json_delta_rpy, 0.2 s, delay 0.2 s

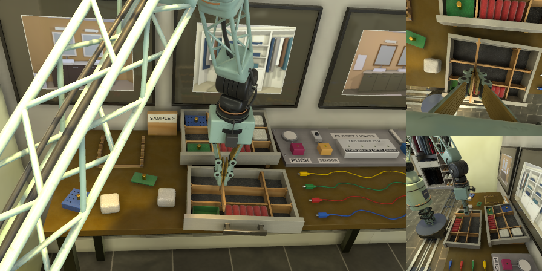R 726 -431 865, 3 0 -100, -7 -100 0, 4. Camera -110 -226 1633, 80 -13 -58, -10 -99 7

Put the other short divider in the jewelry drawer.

{"arm": {"position": {"x": 0.4, "y": 0.1, "z": -6.8}, "rotation": {"roll": 0.1, "pitch": -0.5, "yaw": -0.5}, "grip": 0.00}}
